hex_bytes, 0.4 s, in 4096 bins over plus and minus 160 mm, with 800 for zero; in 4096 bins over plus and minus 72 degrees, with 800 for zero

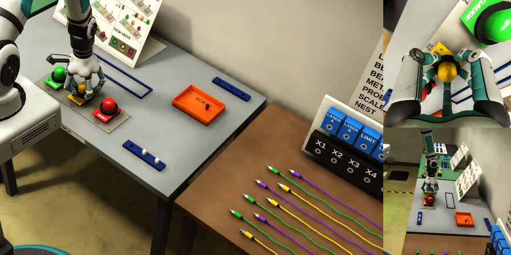R -202 1170 1251, 0 100 0, 73 0 68, 52, tips 0 -34 147, 34 -10 147, 20 28 147, -20 28 147, -32 -11 147. Base. Camera 1214, 10 72 69, 99 -13 0

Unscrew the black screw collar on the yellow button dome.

8017FE8088077FF2F8C30800800800800800800800800800800800800800800800800800800
